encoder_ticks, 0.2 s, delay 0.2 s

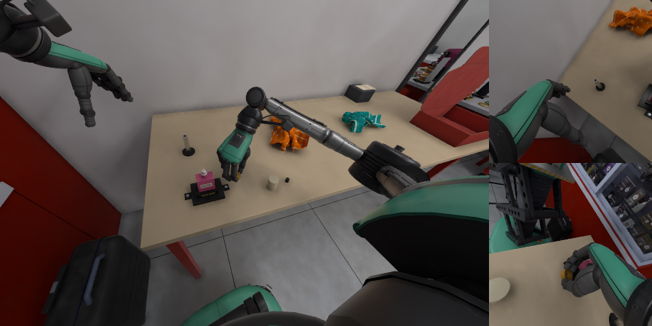R joints 58 51 -47 99 104 -96 -78, 429 -179 71, 0 0 -100, -50 86 0, 19, tips 15 28 124, 24 61 125, 6 62 126, -10 40 62, -21 39 56. L joints 98 37 -70 90 79 -75 18, 585 75 257, 0 1 -100, -82 57 0, 96, tips 15 12 123, 21 -106 124, 4 -106 125, -13 -107 122, -28 -104 102. Torso joints 228. Camera 138 -38 459, 60 -34 -72, -44 -90 6
2706,2623,1508,3174,3230,959,1161,19,15,28,124,24,61,125,6,62,126,-10,40,62,-21,39,56,3168,2471,1257,3077,2944,1189,2249,96,15,12,123,21,-106,124,4,-106,125,-13,-107,122,-28,-104,102,228

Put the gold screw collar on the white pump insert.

2860,2456,1455,3090,3253,859,1188,3,15,41,121,23,55,123,6,55,123,-10,41,58,-21,40,53,3167,2471,1257,3077,2944,1191,2250,96,15,12,123,21,-106,124,4,-106,125,-13,-107,122,-28,-104,102,229
